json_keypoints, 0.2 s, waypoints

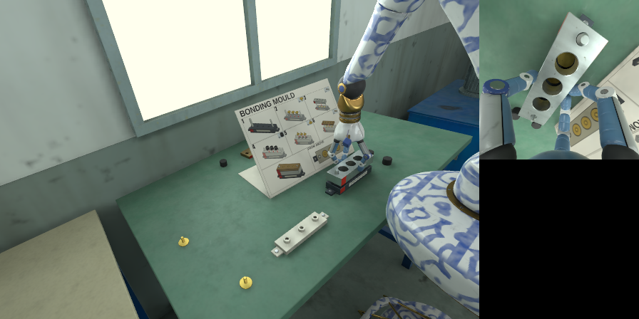R 419 -48 881, -7 3 -100, 100 0 -7, 42, tips 0 -44 146, 9 19 140, -10 20 140. Base. Camera 21 616 1375, 72 -46 -52, -59 -80 -12
{"arm": {"points": [427.3, -51.5, 1000.1, 387.4, -48.3, 882.8, 449.6, -48.2, 878.2], "thumb": [0.0, -43.9, 146.0], "index": [9.5, 19.5, 140.1], "middle": [-9.9, 19.6, 140.0]}, "base": [0.0, 0.0, 0.000]}

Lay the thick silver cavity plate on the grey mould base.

{"arm": {"points": [426.2, -51.2, 995.8, 392.4, -47.8, 878.2, 440.2, -47.7, 874.3], "thumb": [0.0, -12.2, 135.6], "index": [1.4, -0.2, 131.8], "middle": [-2.5, -0.1, 132.0]}, "base": [0.1, 0.0, 0.000]}
